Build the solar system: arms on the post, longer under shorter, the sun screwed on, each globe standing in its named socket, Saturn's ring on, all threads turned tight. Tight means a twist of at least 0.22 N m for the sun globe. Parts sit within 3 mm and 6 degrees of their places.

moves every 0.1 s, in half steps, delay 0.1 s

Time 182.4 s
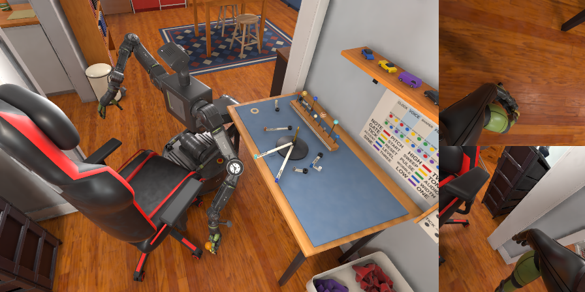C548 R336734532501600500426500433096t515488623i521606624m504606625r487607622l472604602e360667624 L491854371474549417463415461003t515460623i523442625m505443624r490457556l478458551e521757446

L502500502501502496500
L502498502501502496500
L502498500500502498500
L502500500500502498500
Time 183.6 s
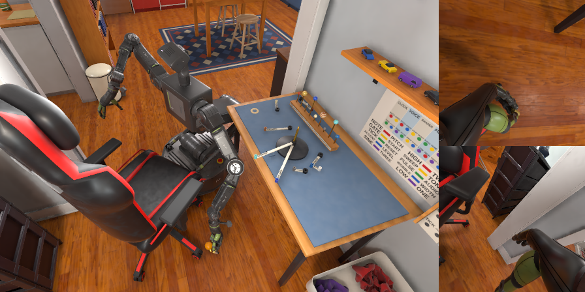C548 R336734532501600500426500433096t515488623i521606624m504606625r487607622l472604602e360667624 L493854372473550418456418464002t515459623i523442625m505443624r490457556l478458551e521756446

L500498500498502498500
L502498500498502498500e501506506
hold
L502500500501500496500
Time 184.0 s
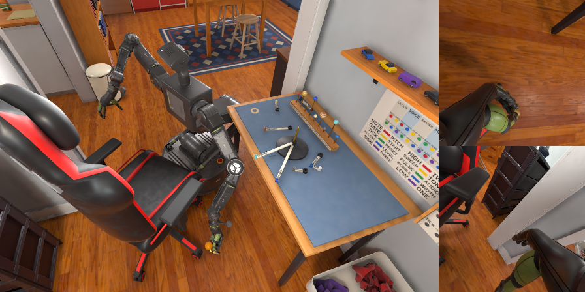C548 R336734532501600500426500433096t515488623i521606624m504606625r487607622l472604602e360667624 L493854372473551418454418465002t515459623i523442625m505443624r490457556l478458551e521757447

hold
L500498500
hold
hold
L498490491500498502500
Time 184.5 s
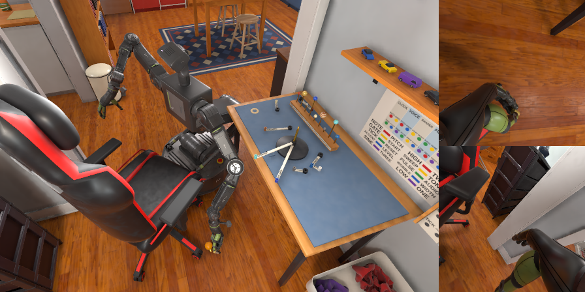C548 R336735532501600500426500433096t515488623i521606624m504606625r487607622l472604602e360667624 L493854372473551418453419465002t515459623i523442625m505443624r490457556l478458551e521757446

L493480484499494504500
L489478483499494504500
L489484487499496504500
L486488489499496506500
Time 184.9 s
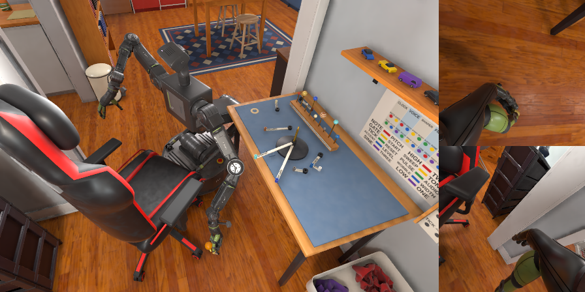C548 R336734532501600500426500433096t515488623i521606624m504606625r487607622l472604602e360667624 L492850369475550417456418464002t515459623i523442625m505443624r490457556l478458551e521756445

L484492490496496507500
L483498492498496508500
L484502496498496508500
L485506501498494508500
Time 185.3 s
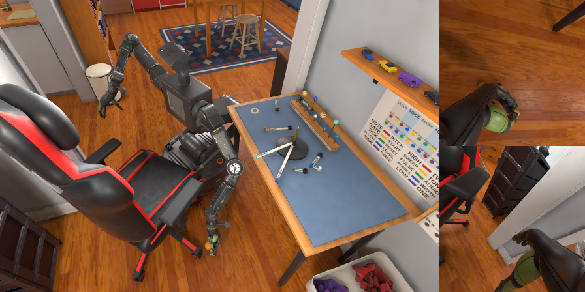C548 R336734532501600500426500433096t515488623i521606624m504606625r487607622l472604602e360667624 L488849367475547416462415464002t515459623i523442625m505443624r490457556l478458551e520757445

L489510504500494508500
L490512508503494507500
L492512510503494505500
L496506507
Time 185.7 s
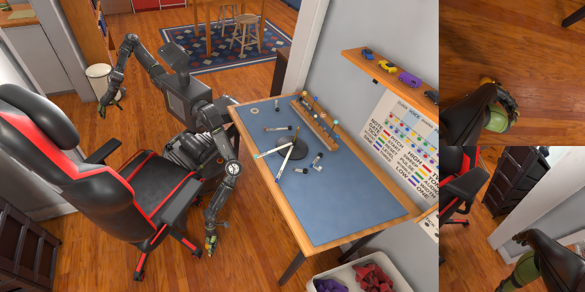C548 R336734532501600500426500433096t515488623i521606624m504606625r487607622l472604602e360667624 L486852368476547415469413461002t515459623i523442625m505443624r490457556l478458551e518759446

Lt502479491
hold
hold
L498500502500502500500
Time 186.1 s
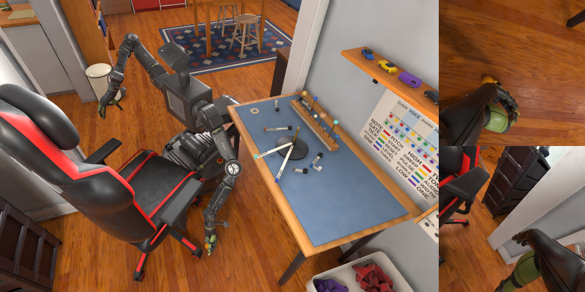C548 R336734532501600500426500433096t515488623i521606624m504606625r487607622l472604602e360667624 L486852369477547415470413461003t515460623i523442625m505443624r490457556l478458551e518759446

L497500505500504498500
L499500506501506496500
L499500504
L499500504500504498500
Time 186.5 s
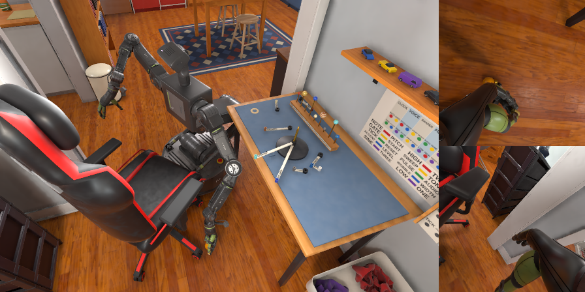C548 R336734532501600500426500433096t515488623i521606624m504606625r487607622l472604602e360667624 L486852370475547416467414462003t515460623i523442625m505443624r490457556l478458551e519759446

L499500506502504498500
L501500504502502498500
L502500502500502498500
L503498503500502498500
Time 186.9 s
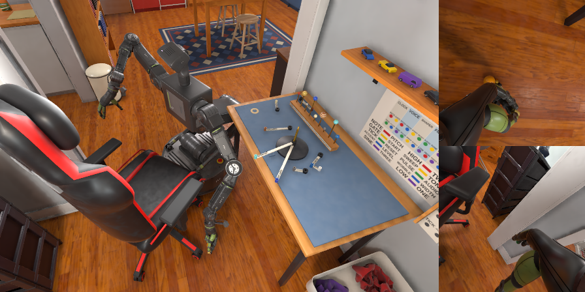C548 R336735532501600500426500433096t515488623i521606624m504606625r487607622l472604602e360667624 L486853371473548417466414461003t515460623i523442625m505443624r490457556l478458551e519758446

L503498503500502498500
L503498503500502498500
L502498502500502498500
L504498501
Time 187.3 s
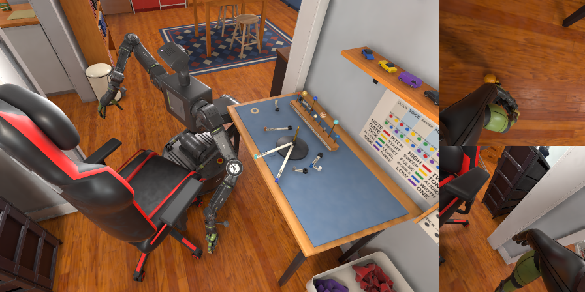C548 R336735532501600500426500433096t515488623i521606624m504606625r487607622l472604602e360667624 L486852371473549417464415462003t515460623i523442625m505443624r490457556l478458551e520758446

L504500501500502498500
L504500499
L504498499500500498500
L504498499500500498500
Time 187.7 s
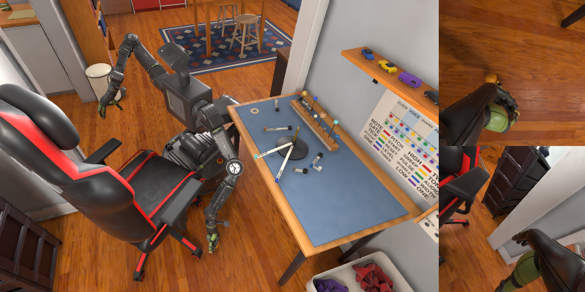C548 R336734532501600500426500433096t515488623i521606624m504606625r487607622l472604602e360667624 L487853371472549417462415462003t515460623i523442625m505443624r490457556l478458551e520757446

L504498499498502498500
L504498499498502498500
L504498499
L504500499500500498500
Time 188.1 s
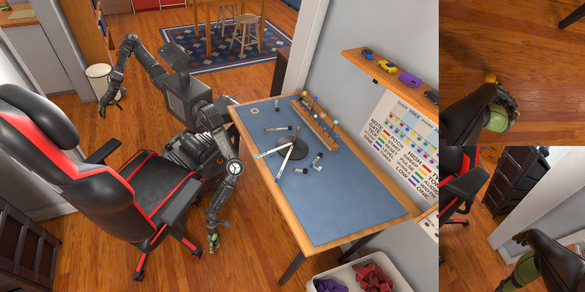C548 R336734532501600500426500433096t515488623i521606624m504606625r487607622l472604602e360667624 L488852371472549417461416463003t515460623i523442625m505443624r490457556l478458551e521757446

L504500499
L504498501500502498500
L504498501
L504500501500500498500
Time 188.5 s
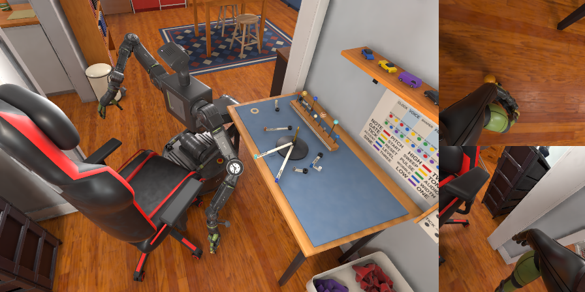C548 R336734532501600500426500433096t515488623i521606624m504606625r487607622l472604602e360667624 L489852371472550418459416463003t515460623i523442625m505443624r490457556l478458551e521757446

L503500503501500496500
L503498503t501478490
L503498505
L501500504502500498500
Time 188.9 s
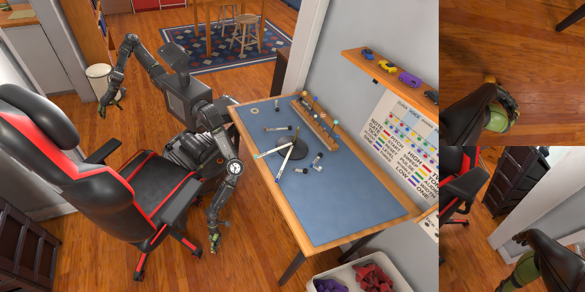C548 R336734532501600500426500433096t515488623i521606624m504606625r487607622l472604602e360667624 L490852372473550418458417463003t515459623i523442625m505443624r490457556l478458551e521756446

L501500504
L501500504
L501500504502500498500
hold
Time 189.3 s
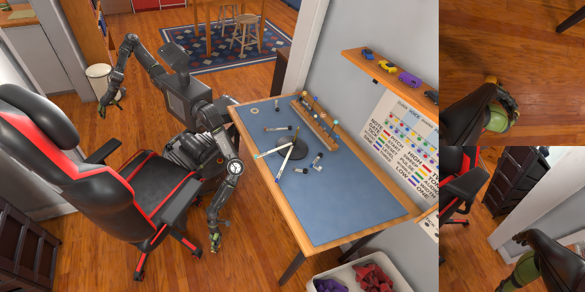C548 R336734532501600500426500433096t515488623i521606624m504606625r487607622l472604602e360667624 L491853373473552419457418462003t515459623i523442625m505442624r490457556l478458551e522756446

L500498500
hold
hold
L501500504502498500500
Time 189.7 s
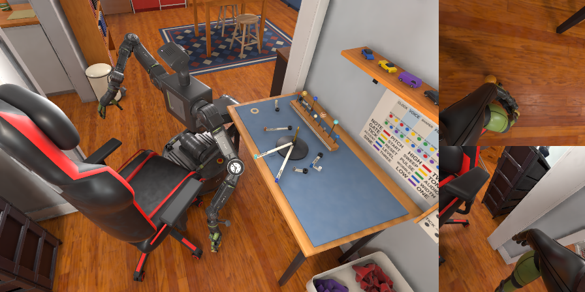C548 R336734532501600500426500433096t515488623i521606624m504606625r487607622l472604602e360667624 L491853373474552419457418461003t515459623i523442625m505442624r490457556l478458551e522756446

L502500509502496498500
L502500509505496497500
L500500508505496497500
L500498508504496499500
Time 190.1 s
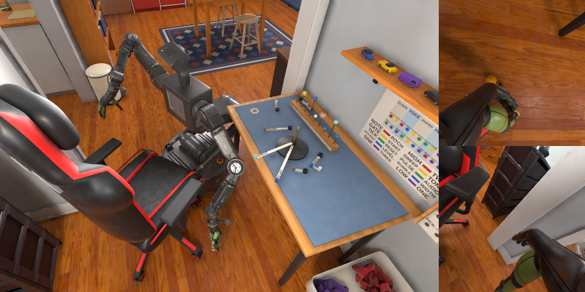C548 R336734532501600500426500433096t515488623i521606624m504606625r487607622l472604602e360667624 L491853375477555420457420458003t515459623i523442625m505442624r490457556l478458551e522756446

L502500511504498499500
L502500509505498497500
L500500508503498497500
L500500510503498497500
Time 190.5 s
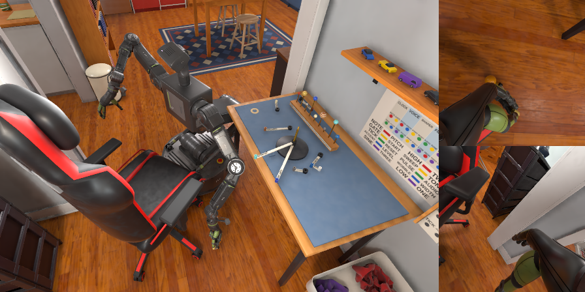C548 R336734532501600500426500433096t515488623i521606624m504606625r487607622l472604602e360667624 L492853377479557421457422455003t515459623i523442625m505442624r490457556l478458551e522756446

L501502513505498497500
L500500510
L500500510502500498500
L500500510503500497500
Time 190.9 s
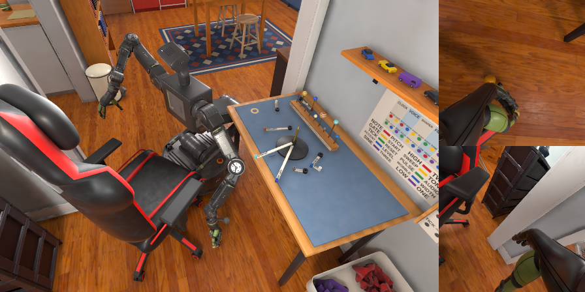C548 R336734532501600500426500433096t515488623i521606624m504606625r487607622l472604602e360667624 L492854379481559422456424453003t515459623i523442625m505442624r490457556l478458551e523755446

L500500510505500497500
L500502510505500497500
L502502511
L500500510502498498500
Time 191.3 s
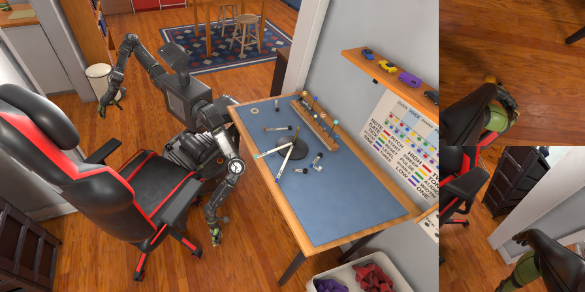C548 R336735532501600500426500433096t515488623i521606624m504606625r487607622l472604602e360667624 L492854382482562424454426451003t515459623i523442625m505442624r490457556l478458551e523755446

L500500510503498497500
L500500510505500497500
L499502512505500497500
L502502511
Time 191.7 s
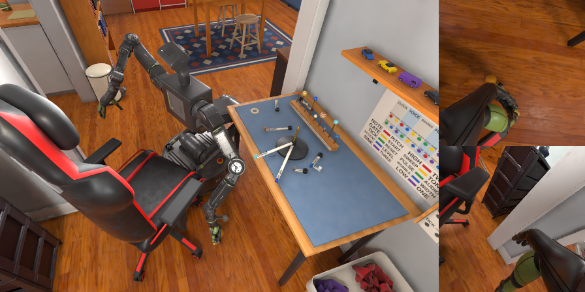C548 R336734532501600500426500433096t515488623i521606624m504606625r487607622l472604602e360667624 L493855384484564425453428449003t515459623i523442625m505442624r490457556l478458551e523755446

L502502511502498498500
hold
L500498502
hold
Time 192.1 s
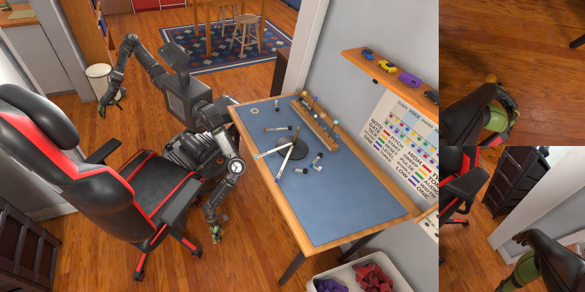C548 R336734532501600500426500433096t515488623i521606624m504606625r487607622l472604602e360667624 L493855386485565426453429447003t515459623i523442625m505442624r490457556l478458551e523755446

hold
hold
L501500504502500498500
L500502510
L499502512505502497500
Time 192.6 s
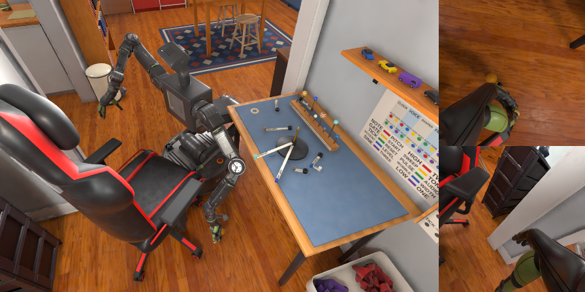C548 R336734532501600500426500433096t515488623i521606624m504606625r487607622l472604602e360667624 L493855387485566426453430447003t515459623i523442625m505442624r490457556l478458551e524755446

L501502513
L502500511504500499500
L501502513504500499500
L499502512505500497500
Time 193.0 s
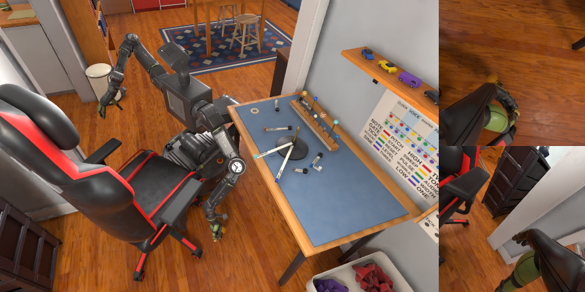C548 R336734532501600500426500433096t515488623i521606624m504606625r487607622l472604602e360667624 L493856389485568428452432445003t515459623i523442625m505442624r490457556l478458551e524755446

L501502513
L500502510502500498500
L502502511504500499500
L501502513505500497500
